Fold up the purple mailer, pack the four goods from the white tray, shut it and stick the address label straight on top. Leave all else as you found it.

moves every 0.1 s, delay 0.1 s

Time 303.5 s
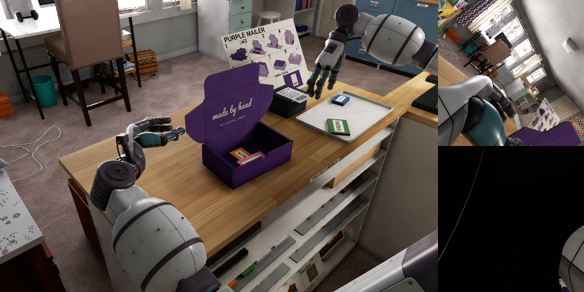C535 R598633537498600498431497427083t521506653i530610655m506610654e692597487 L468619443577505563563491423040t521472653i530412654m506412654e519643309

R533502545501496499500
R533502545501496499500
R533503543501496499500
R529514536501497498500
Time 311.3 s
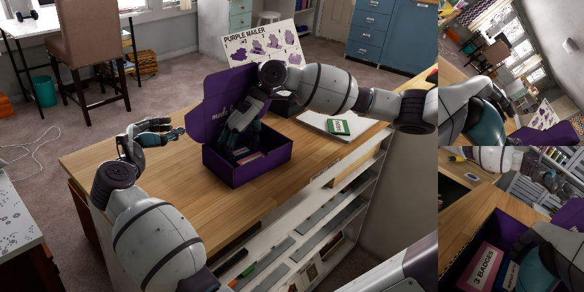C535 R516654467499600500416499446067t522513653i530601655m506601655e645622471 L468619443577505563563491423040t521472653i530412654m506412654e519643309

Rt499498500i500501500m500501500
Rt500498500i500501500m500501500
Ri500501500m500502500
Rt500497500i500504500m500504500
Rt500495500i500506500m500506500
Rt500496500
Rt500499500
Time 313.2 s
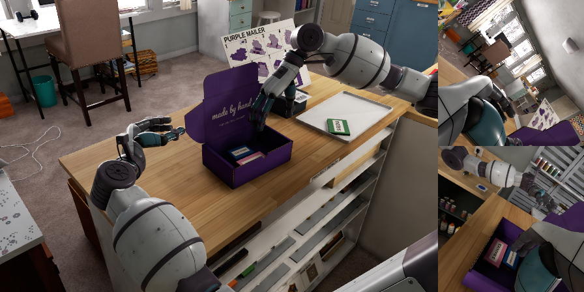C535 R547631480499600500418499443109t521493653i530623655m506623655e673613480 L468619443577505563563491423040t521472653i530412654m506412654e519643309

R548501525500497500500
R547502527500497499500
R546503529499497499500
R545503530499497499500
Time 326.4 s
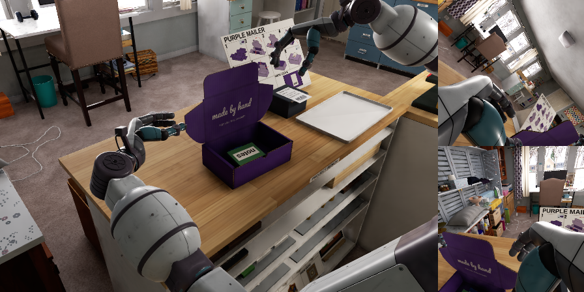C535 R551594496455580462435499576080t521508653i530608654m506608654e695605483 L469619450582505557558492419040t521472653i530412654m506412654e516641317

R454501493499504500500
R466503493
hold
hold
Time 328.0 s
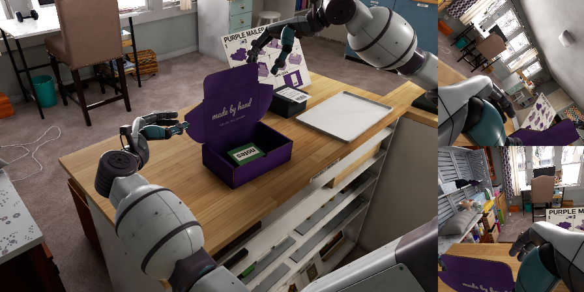C535 R527592490451579463442502581080t521508653i530608654m506608654e669609484 L476620455582506557558492419035t521469653i530414654m506414654e519643319

R458497475 L538503529500500499500t500496499m500501500
R463498473500501500500 L535503524t500499500m500501500
R467499471e465501495 L529501518t500497500i500503500m500504500
R468500470 L516500510i500504500
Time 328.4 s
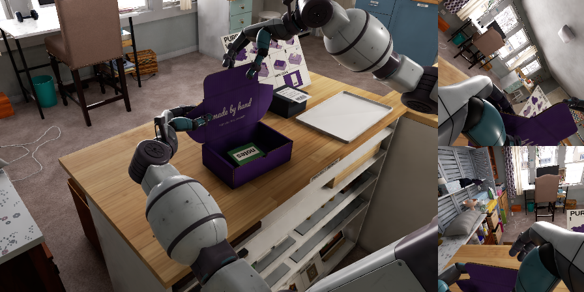C535 R511592479451579463442503582080t521508653i530608654m506608654e652610482 L490621465582505557557492419029t521466653i530417654m506417654e525646323

R467501471 Lt500496500i500504500m500504500
R466501472 Lt500496500i500504500m500504500
R468500473 Li500504500m500504500
R481500483 L498500501498501499500t500497500i500505500m500505500
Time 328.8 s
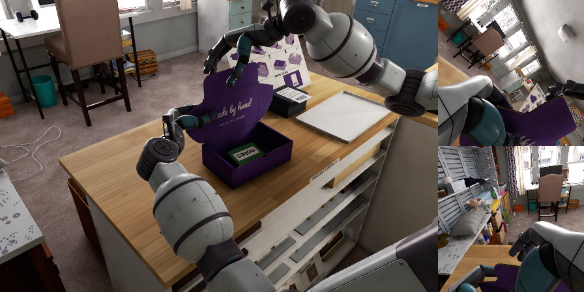C535 R497592466451579463442502582080t521508653i530608654m506608654e637610477 L491621466582505557557492419019t522461653i530422654m506422654e525647324

R494501494 L498501503497500498500t500496500i500505500m500505500
L499502503498500498500i500505500m500505500
R503500500 L501504501t500499500i500505500m500505500
R507499492 Lt500502500i500505500m500505500
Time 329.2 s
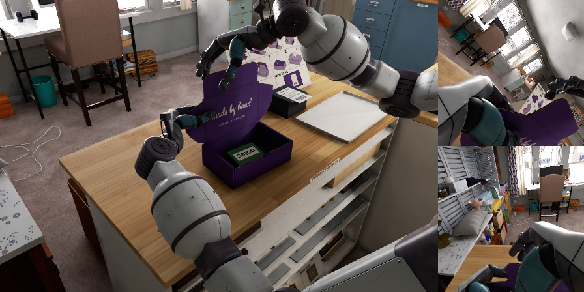C535 R496592465451579463443502582080t521508653i530608654m506608654e635611477 L491622467582504557557488418010t522459653i530429655m506429654e524646324

R512499483e508502500 Li500505500m500505500
R515500478e509504500 L500500500i500505500m500505500
R516501479e509506499 L501500500t500494499i500503499m500501499
R515506479e508508497 Lt501485496i500506497m500502498
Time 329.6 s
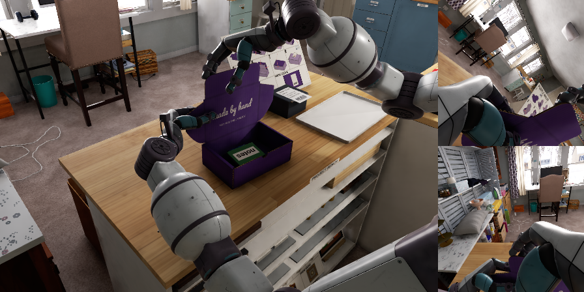C535 R502592457450579464443502582080t521508653i530608654m506610654e639613476 L491623467582504557557488419007t522462653i530435654m506434654e525646324

R514508480 Lt502477493i500510495m500504497
R513512481m500497501 Lt503475491i500511495m500505497
R513515482m500495500 Lt504477492m501508496
R512518484m499493500 Li499506498m501510496
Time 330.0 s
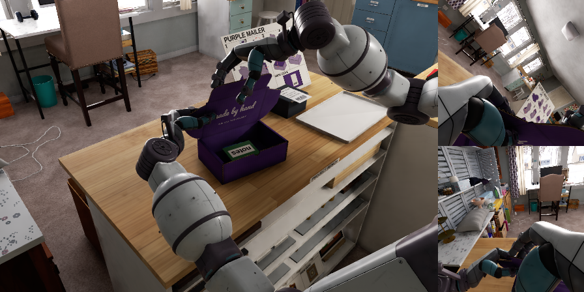C535 R507596449450579464443501582082t521508653i530608654m507613655e643617474 L491623467582505556557488418000t518457653i530442651m505431654e525646324

R510523487m498492500 Li499504498m501511495
R506526492m498491500 Lt509476492i500502499m501513494
R502529497m497490500 Lt511475492m501515493
R497529503m497490500e509508495 Lt514475492i500499501m501517492
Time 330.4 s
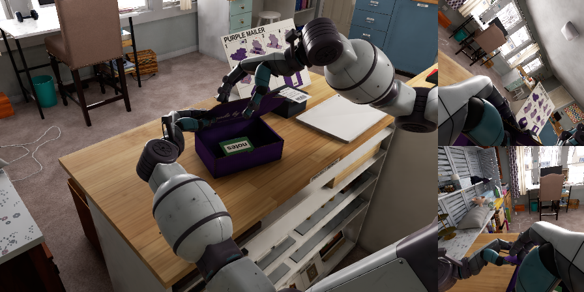C535 R510604445449579464442500582081t521508653i530608654m508611654e648623471 L491624467582505556557489418002t512458652i530445650m506427656e525646324

R495526507m496491500 Lt516476493i500502499m500516492
R501507506 L499492499501500501500
R508488506m496498501 L500490498502499502500t514482496m500513494
R511473516m496499501 L499490498501499501500t506494499i500499501m501505498
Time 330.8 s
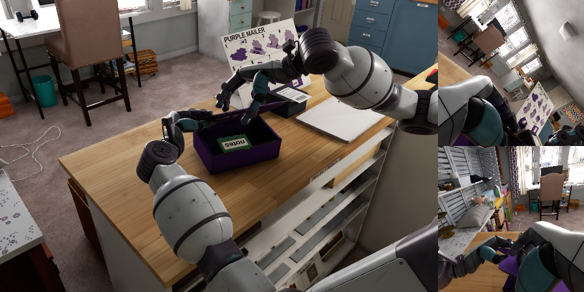C535 R510605448449579464442500582079t521508653i530608654m506606654e650622472 L492623466582505557557492418001t510459652i530447649m506427656e526647324

R512469528m497497500 L499495499500500500500t499500500i500497502m501499501
R517471536m499497500e513478519 Li500497501m500498501
R524478538m500499500e524481518 L497500499t498502500i500498500m500496501
R533487537m501502500e536487513 L482498488m500497500
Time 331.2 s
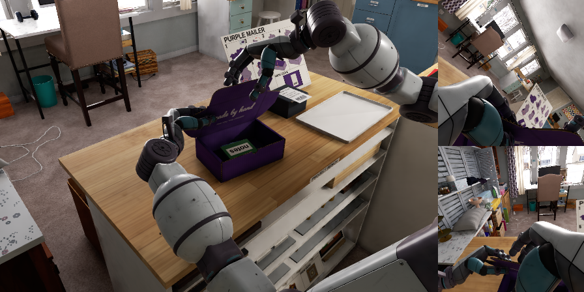C535 R518594462451579463443502582078t521508653i530608654m503604655e656614479 L491622466582505557557492418004t510459652i530443650m507426657e525646324

R539493535m502504500e544491509 L466497476t500503499i500497500m500496500
R541497533 L457495470499500501500t503506500i500488502m500494499
R541499533t500502500i500498500m501497500 L458496471498500503500t505500501i500491503m500500499
R540499535t500505500i500494500m501493500 L470492481494501507500t506502501i500489503m500499499
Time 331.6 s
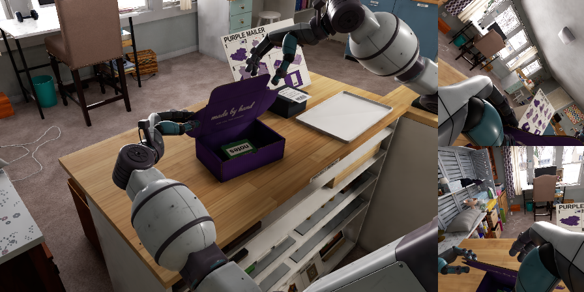C535 R535592476450579463443502582079t521508653i530608654m505607655e675610482 L475620455582507557557492418015t513463652i530433652m507421656e518642319

R537501537499500499500t500508500i500491500m501490500 L484489491490502511500t506503501i500489502m499498499
R528508542497499498500t500510500i500490500m500489500 L494487497489502514500t505507500i500486501m499494499
R518515546496498498500t500511500i500490500m500489500 L498489499488501515500t504509500i500486500m499491499
R510521548494498498500t500510500i500489500m500495500 L499490501488501514500t503507500i500490500
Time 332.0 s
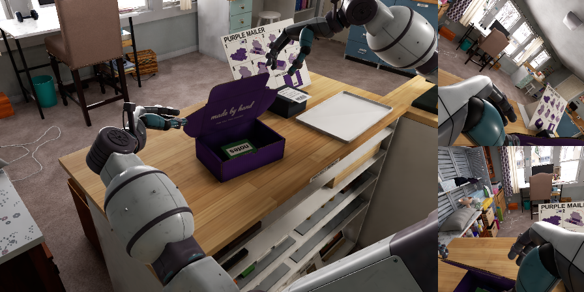C535 R546594491452579461442505581058t522517653i530598654m506595655e688607483 L471617452580527553557490418028t519467653i530420654m506418655e509635316

R504523547494499497500t500508500i500495500m500495500 L498489501488501514500t502503500
R497528534495499497500t500502500i500496500 L499490501488502514500
R492530519497500498500t500503500m500498500 L499488501489502514500i500499500
R494521508i500497500m500499500 L500489501489501515500
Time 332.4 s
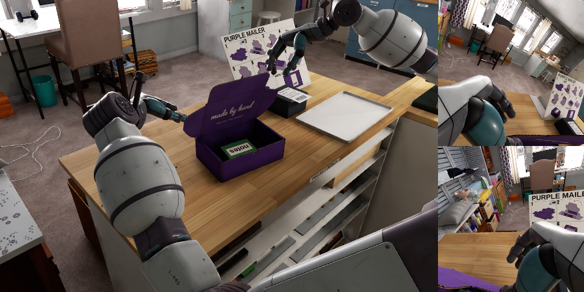C535 R546606509456576453440515579042t522526653i530589654m506588655e688608482 L470613452572554543558487419039t521472653i530413654m505412654e498622315

Rt500501500i500499500 L501488501488501515500
Rt500501500 L501488501488501514500
R500499499500500500500 L500489501489502513500
L500495501493501508500
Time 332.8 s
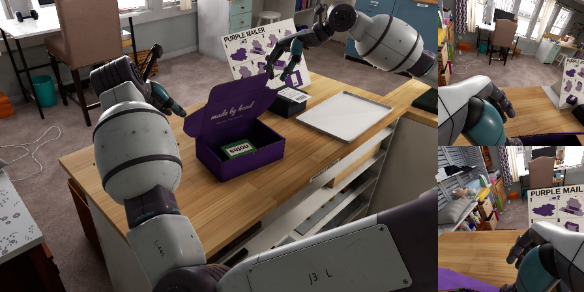C535 R546608509456577453441515579040t522527653i530588654m506588655e687608482 L469609452560574530559485421039t521472653i530412654m505412654e491612317

hold
hold
hold
hold
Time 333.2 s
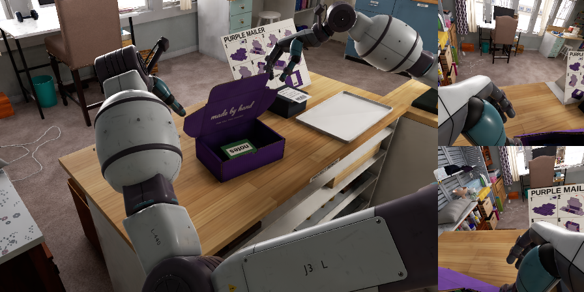C535 R546608509456577453440515579040t522528653i530588654m506588655e687608482 L469609452558576529559485421039t521472653i530412654m505412654e490611318

hold
R501500501 L501499500
R502500501 L502499500
L501499500
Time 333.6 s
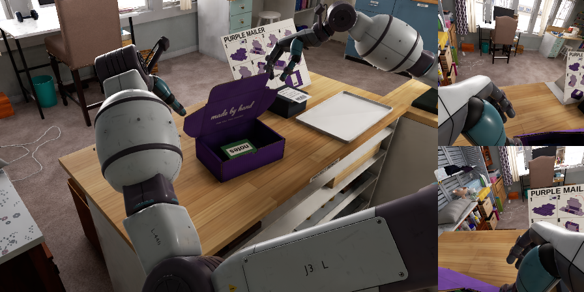C535 R546608509456577453441515579040t522528653i530588654m506588655e688608482 L469609452558576529559485421039t521472653i530412654m505412654e490611318

hold
hold
hold
R497484495503503501500t500497500i500503500m500503500e501495503 L498504499507502496500t500497500i500501500m500503500
R493469490507507503500t500494500i500507500m500507500e498492505 L496508499513503492500t500498500i500500501m500501500
